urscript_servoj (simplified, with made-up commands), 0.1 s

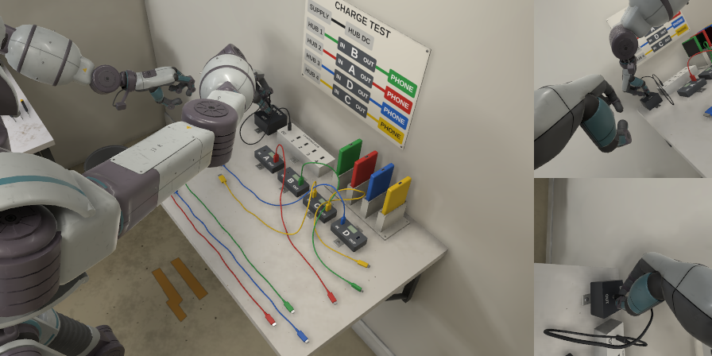R joints 83 -21 -95 33 38 -55 16, 834 314 880, 29 -46 -84, 71 69 -14, 0, tips 23 46 153, 24 72 155, 9 55 84. L joints 42 85 -68 110 -65 -20 142, 613 455 929, 55 -15 -82, -79 22 -57, 9, tips 24 -37 133, 27 -80 136, 9 -54 93. Torso joints 543. Base. Camera 73 -696 1882, 41 55 -73, 80 -60 0
right: servoj([1.4491, -0.3613, -1.6519, 0.5733, 0.6706, -0.9554, 0.2802])
right: rq_move(255)
right: set_thumb([0.023, 0.046, 0.153])
right: set_index([0.024, 0.072, 0.155])
right: set_middle([0.009, 0.055, 0.084])
left: servoj([0.7402, 1.4822, -1.1831, 1.9192, -1.1386, -0.3537, 2.4728])
left: rq_move(236)
left: set_thumb([0.024, -0.037, 0.133])
left: set_index([0.027, -0.080, 0.136])
left: set_middle([0.009, -0.054, 0.093])
set_torso([0.543])
set_base([0.000, 0.000, 0.0000])

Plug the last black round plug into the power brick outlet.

right: servoj([1.4385, -0.3605, -1.6308, 0.5687, 0.6514, -0.9588, 0.2698])
right: set_thumb([0.025, 0.062, 0.147])
right: set_index([0.027, 0.053, 0.149])
right: set_middle([0.009, 0.055, 0.080])
left: servoj([0.7425, 1.4829, -1.1816, 1.9205, -1.1349, -0.3527, 2.4696])
left: rq_move(235)
left: set_thumb([0.024, -0.038, 0.133])
